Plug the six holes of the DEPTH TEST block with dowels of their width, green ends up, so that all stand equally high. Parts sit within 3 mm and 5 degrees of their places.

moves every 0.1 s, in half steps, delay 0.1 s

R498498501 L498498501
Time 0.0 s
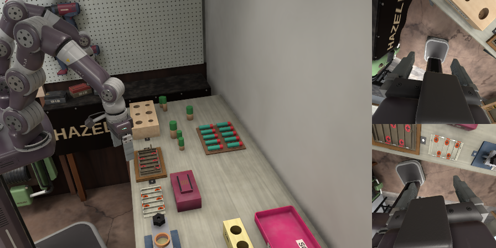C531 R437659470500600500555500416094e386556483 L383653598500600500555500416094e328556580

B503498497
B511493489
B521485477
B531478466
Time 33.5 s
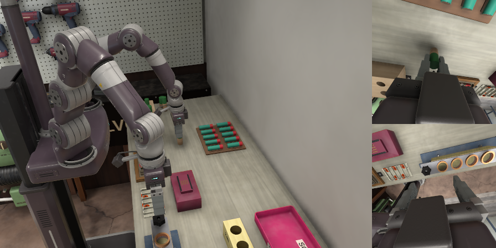C531 R471659411500600500517500401094e429556443 L483697553500600500519500402023e443581555

L491412506
L481402516
L466404529
L449422544
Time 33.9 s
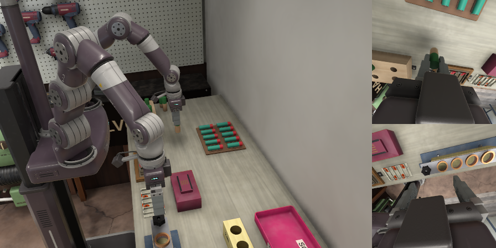C531 R471659411500600500517500401094e429556443 L479678556501600500518500402023e431568557

L433442557
L423466566
L418484570
L417500572
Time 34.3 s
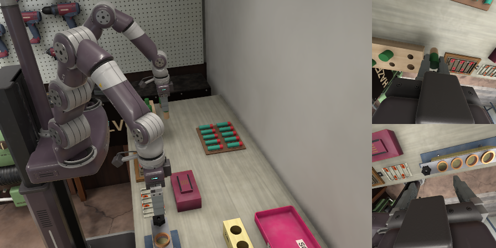C531 R471659411500600500517500401094e429556443 L465670568501600499518499402023e418560563

L417510572
L421528566
L433542557
L457544537
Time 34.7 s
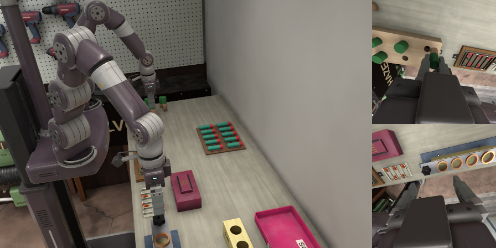C531 R470659411500600500517500401094e429556443 L450675582501600499519499402023e412559569

L479538517
L491522506
hold
hold
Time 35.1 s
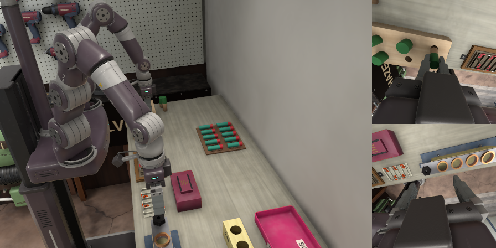C531 R471659411500600500517500401094e429556443 L447680584500600500519500402023e415562571

hold
L498506501
L498514501
L498520501
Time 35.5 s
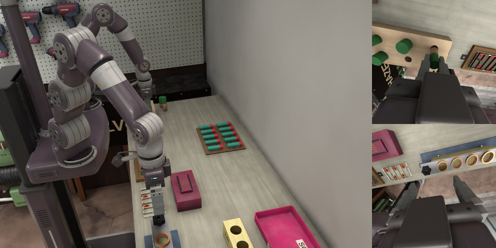C531 R470659411500600500517500401094e429556443 L447682584500600500519500402023e416562571

L498522501
L498526501
L498532501
L498534501
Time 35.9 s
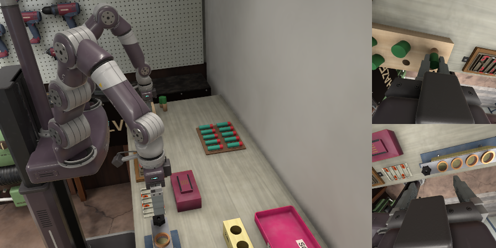C531 R471659411500600500517500401094e429556443 L447687584500600500519500402023e420566573

L498532501
L498524501
L498514501
L496506500
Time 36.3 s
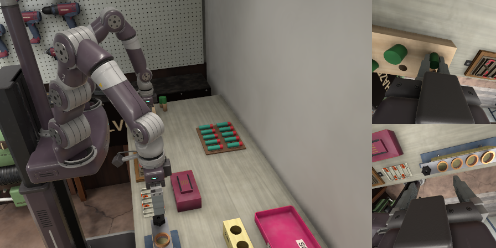C531 R471659411500600500517500401094e429556443 L447693584500600500519500402023e424569575

hold
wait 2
L498500501500500500500
hold
hold
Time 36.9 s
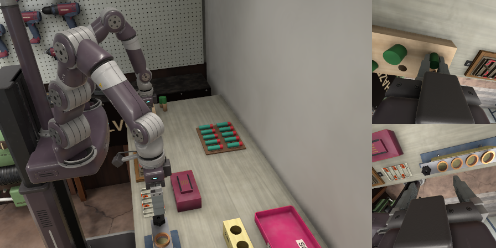C531 R471659411500600500517500401094e429556443 L447693584500600500519500402023e424569575

hold
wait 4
L498498501500500500524
hold
hold
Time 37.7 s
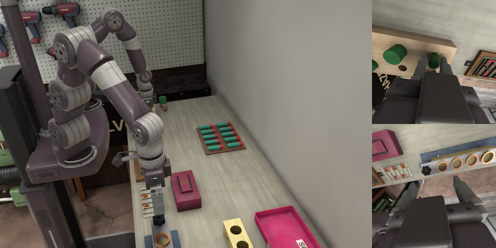C531 R471659411500600500517500401094e429556443 L447693584500600500519500402047e424569575

L498500501
L498496501
L498482501
L497464503
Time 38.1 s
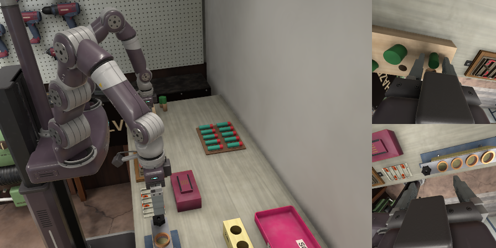C531 R471659411500600500517500401094e429556443 L447691584500600500519500402047e423568574

L500438515
L503424529498504501500
L508442546498516501500
L514470561501528502500
